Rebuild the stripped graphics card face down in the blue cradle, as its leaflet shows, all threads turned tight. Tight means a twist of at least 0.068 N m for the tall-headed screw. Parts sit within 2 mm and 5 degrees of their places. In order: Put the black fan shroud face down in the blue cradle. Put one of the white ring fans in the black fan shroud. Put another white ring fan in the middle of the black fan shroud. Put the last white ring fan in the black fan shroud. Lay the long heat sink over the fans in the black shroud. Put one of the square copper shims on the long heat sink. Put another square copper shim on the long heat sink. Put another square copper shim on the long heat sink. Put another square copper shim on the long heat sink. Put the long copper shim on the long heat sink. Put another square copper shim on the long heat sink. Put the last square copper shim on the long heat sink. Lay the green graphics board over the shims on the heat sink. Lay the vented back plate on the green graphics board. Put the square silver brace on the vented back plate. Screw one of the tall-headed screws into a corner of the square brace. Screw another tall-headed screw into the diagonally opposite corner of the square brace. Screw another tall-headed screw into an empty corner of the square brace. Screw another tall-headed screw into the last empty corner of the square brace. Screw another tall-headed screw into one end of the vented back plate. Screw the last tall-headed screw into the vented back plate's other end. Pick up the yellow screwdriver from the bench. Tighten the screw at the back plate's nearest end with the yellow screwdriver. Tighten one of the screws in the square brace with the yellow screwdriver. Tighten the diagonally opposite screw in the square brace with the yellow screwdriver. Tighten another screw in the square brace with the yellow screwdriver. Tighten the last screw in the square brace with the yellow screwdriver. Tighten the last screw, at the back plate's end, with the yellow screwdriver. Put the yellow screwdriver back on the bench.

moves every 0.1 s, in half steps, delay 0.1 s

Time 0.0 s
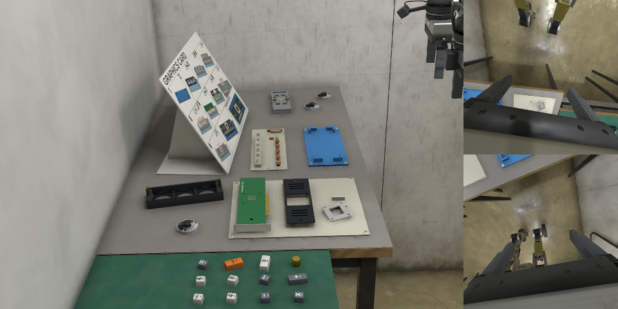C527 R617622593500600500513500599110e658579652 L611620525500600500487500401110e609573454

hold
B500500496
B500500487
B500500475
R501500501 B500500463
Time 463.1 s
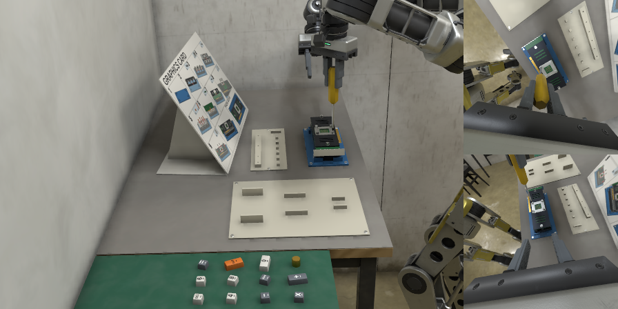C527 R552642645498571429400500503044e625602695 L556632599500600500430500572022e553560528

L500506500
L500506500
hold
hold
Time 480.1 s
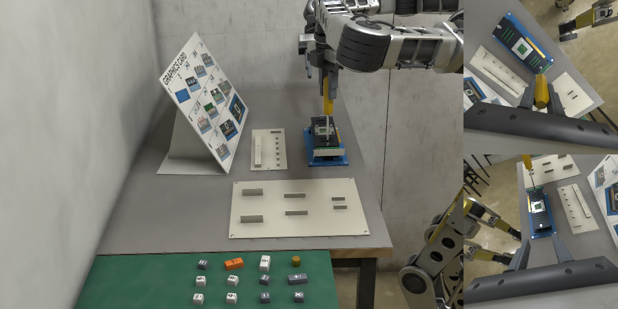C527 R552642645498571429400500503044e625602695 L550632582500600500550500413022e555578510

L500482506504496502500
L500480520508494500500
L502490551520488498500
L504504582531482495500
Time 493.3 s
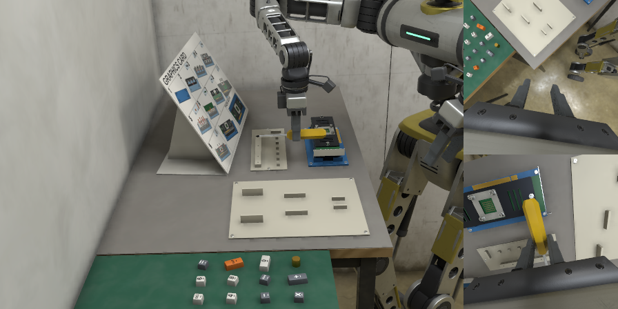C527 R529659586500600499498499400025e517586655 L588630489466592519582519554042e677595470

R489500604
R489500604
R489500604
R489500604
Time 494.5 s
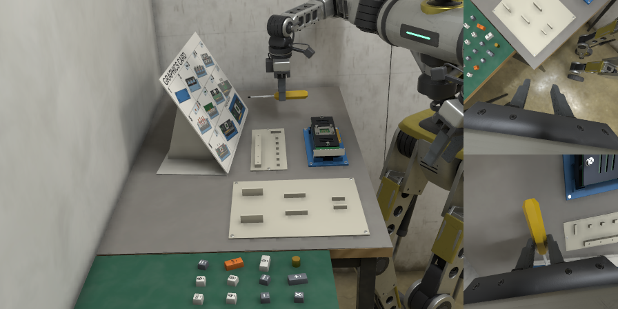C527 R526659655500600500498500400025e577603706 L588630489466592519582519554042e677594470

R503500605
R502500603e557502499
R489502602e534504498
R474504597e501502499
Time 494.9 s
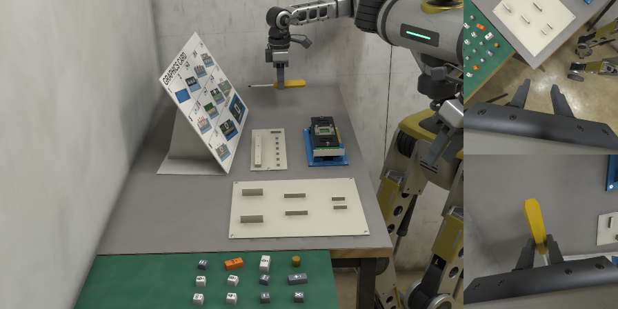C527 R526659678500600500498500400025e592605706 L588630489466592519582519554042e677594470

R446508579e466498502
R422514560e433494503
R406518540e414490499
R399518524e403486493
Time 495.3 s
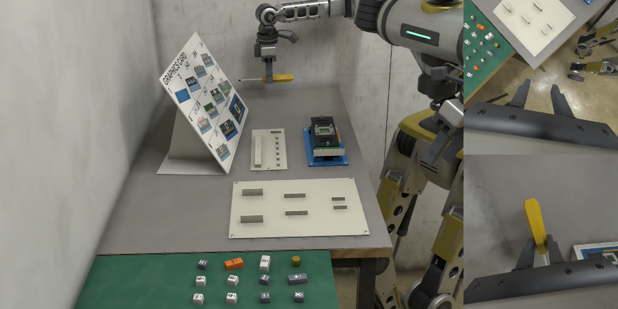C527 R516661696501600500498500400025e587605707 L588630489466592519582519554042e677594470

R395516514e398480486
R394518510e392478476
R394518510
R395518512
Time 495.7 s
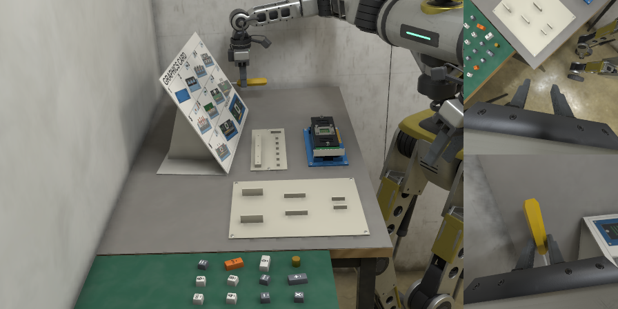C527 R494666701501600500498500400025e565601704 L588630489466592519582519554042e677594470

R402518510
R414520508
R440530504
R467540501
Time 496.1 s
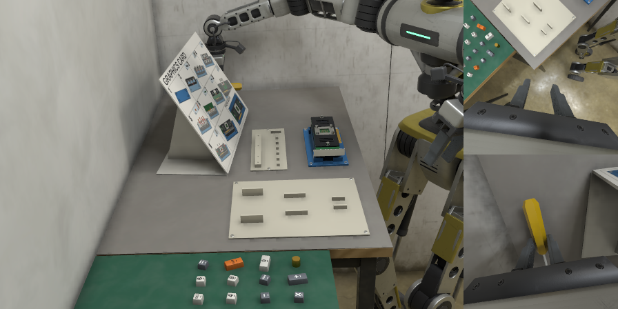C527 R476669703501600500498500400025e542595692 L588630489466592519582519554042e677594470

R487536498
R494522497
R499510499
hold
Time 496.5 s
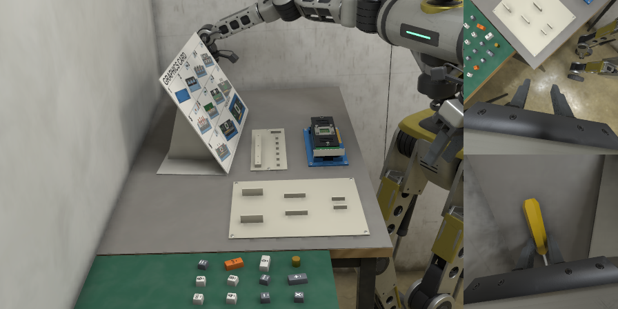C527 R470677704500600501498501400025e535597686 L588630489466592519582519554042e677594470

hold
R499500499500500500517
hold
hold
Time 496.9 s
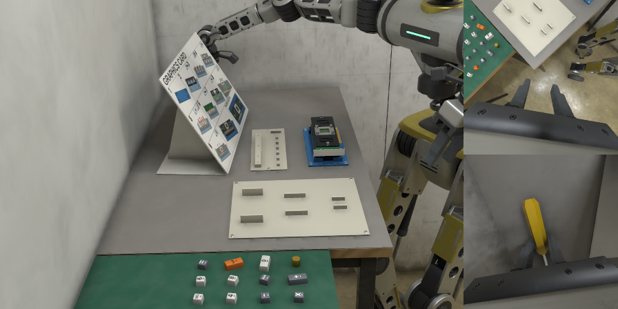C527 R470677704500600500498500400042e534597685 L588630489466592519582519554042e677594470

hold
R500498500
R500484500
R500464500
R500432500
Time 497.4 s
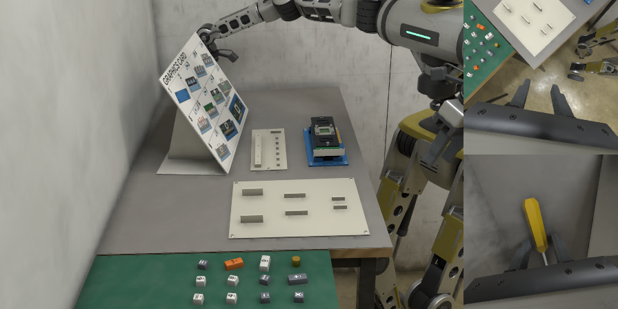C527 R469675704500600501498501400042e535596686 L588630489466592519582519554042e677594470

R500410500
R501408501
R503420500
R500442500
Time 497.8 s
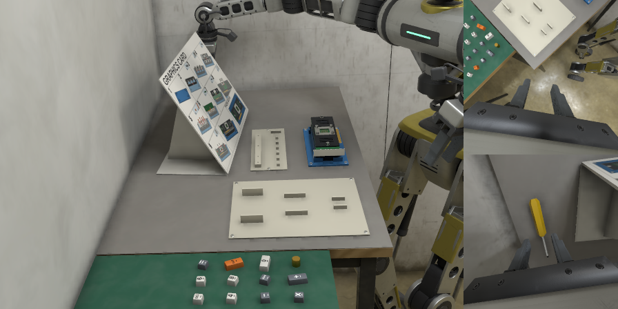C527 R469657704500600500498500400042e539593690 L588630489466592519582519554042e677594470

R500464500
R500484500
hold
hold
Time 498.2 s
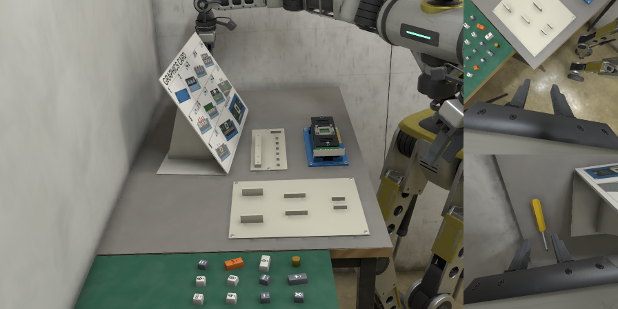C527 R470650704500600500498500400042e540592691 L588630489466592519582519554042e677594470

hold
hold
hold
hold
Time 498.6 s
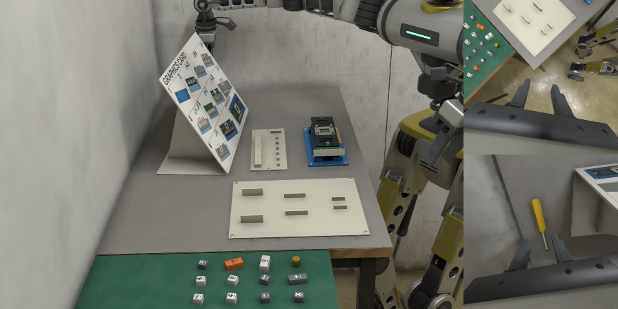C527 R470650704500600500498500400042e540592691 L588630489466592519582519554042e677594470

hold
hold
hold
hold
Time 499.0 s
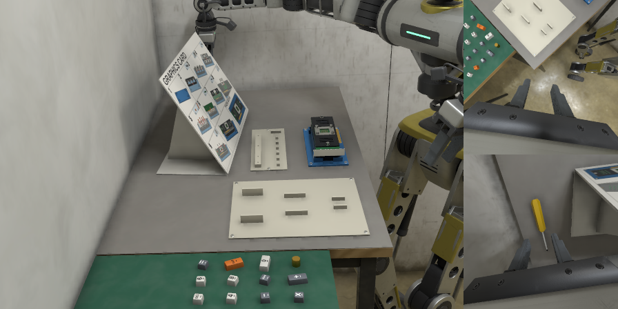C527 R470650704500600500498500400042e540592691 L588630489466592519582519554042e677594470

done
